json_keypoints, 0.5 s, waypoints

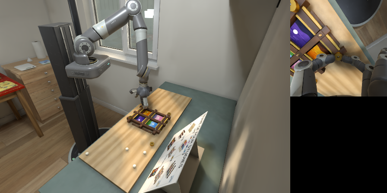R 444 20 61, 0 0 -100, -45 89 0, 18, tips 0 -22 159, 30 124 158, 0 19 160, -30 123 159. Base. Camera 622 -885 729, -15 83 -54, 98 19 1
{"arm": {"points": [443.5, 19.8, 180.5, 452.4, 3.0, 60.6, 435.7, 36.5, 60.5], "thumb": [0.0, -21.9, 158.7], "index": [30.3, 124.1, 157.5], "middle": [0.0, 19.0, 160.4], "ring": [-30.3, 122.7, 158.8]}, "base": [0.0, 0.0, 0.000]}

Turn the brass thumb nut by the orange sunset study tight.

{"arm": {"points": [443.2, 18.9, 178.4, 453.6, -1.6, 58.4, 433.6, 39.6, 58.4], "thumb": [0.0, -26.2, 158.6], "index": [30.3, 122.5, 159.0], "middle": [0.0, 23.0, 160.2], "ring": [-30.3, 123.9, 158.7]}}
